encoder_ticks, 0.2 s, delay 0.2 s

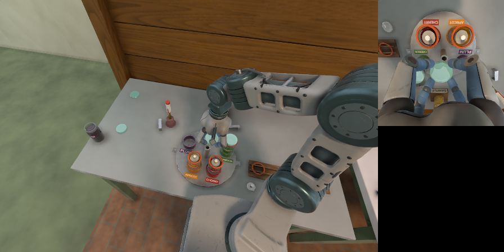R joints 26 -81 2 126 0 52 10, 379 170 161, 1 1 -100, 71 71 1, 51, tips 0 -33 157, 35 0 157, 0 36 158, -35 0 157. Torso joints 596. Base. Camera 10 180 757, 56 13 -82, 23 -97 0
2341,1127,2067,3481,2052,2637,2160,51,0,-33,157,35,0,157,0,36,158,-35,0,157,596,0,0,2048

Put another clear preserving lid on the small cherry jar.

2355,1006,1956,3629,2046,2605,2271,36,0,-25,155,23,0,153,0,22,153,-23,0,153,596,0,0,2048
